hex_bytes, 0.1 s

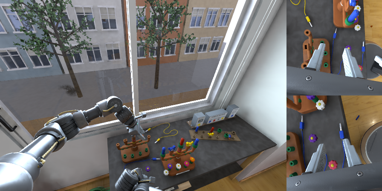R 17 744 245, 41 87 28, 28 17 -94, 38. L -4 615 454, 48 88 3, 5 0 -100, 38. Base. Camera 898, 0 57 82, 100 0 0

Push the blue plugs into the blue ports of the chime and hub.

800800800800800800A74800800800800800800A7480D8007E3
